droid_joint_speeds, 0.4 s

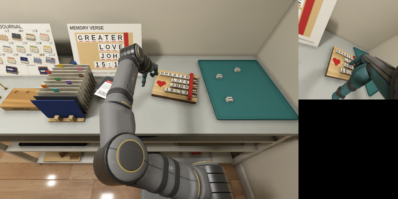R joints -91 56 -94 96 31 61 43, 487 152 172, 0 0 -100, 74 -67 0, 60, tips 12 -10 103, 13 87 104, 5 36 62. Torso joints 449. Base. Head 0 53. Camera 14 160 634, 61 0 -79, 0 -100 0

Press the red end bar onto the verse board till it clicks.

done
